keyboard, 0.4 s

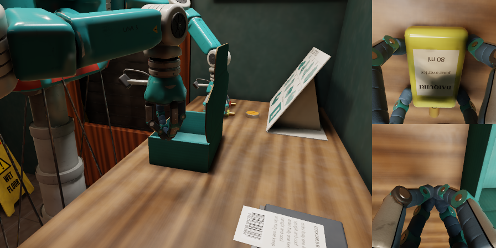R -36 210 501, 2 100 8, 87 -6 48, 3, tips 0 -8 123, 6 0 124, 0 8 124, -6 0 124. L 129 324 1010, 0 100 -1, -54 1 84, 82, tips 0 50 123, 44 0 123, 0 -45 123, -48 0 123. Base. Camera 340, 0 35 94, 100 -1 0

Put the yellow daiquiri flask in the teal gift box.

R> x3 index 1 0 -1 L> r33 x15 middle -1 0 0
